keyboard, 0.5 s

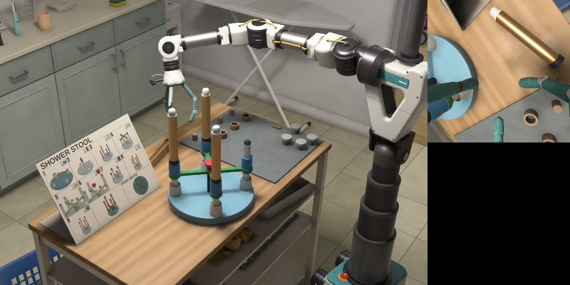R -130 1213 2060, 13 94 -31, 29 26 92, 70, tips 0 -41 199, 36 21 199, -36 21 199. Base. Camera 1383, 0 54 84, 100 0 0

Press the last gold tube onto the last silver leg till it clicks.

> a21 f16 s3 i4 q18 j9 x1
